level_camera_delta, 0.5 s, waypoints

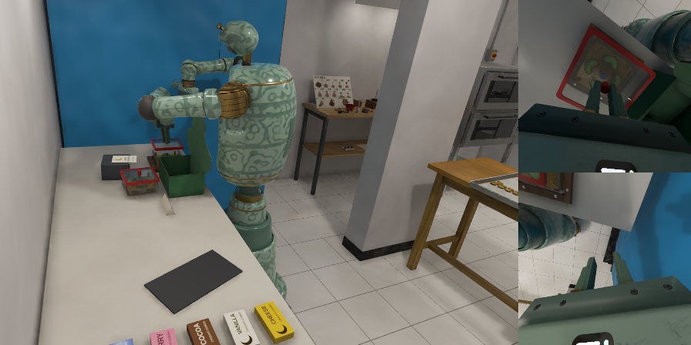R -331 496 1875, -1 100 0, -79 0 62, 31. L -383 588 1612, 11 99 8, 69 -2 -72, 15. Base. Camera 715, 4 40 91, 99 -10 0

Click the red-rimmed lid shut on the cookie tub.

R500500500500500499500 L502524504501500500495 B500501499
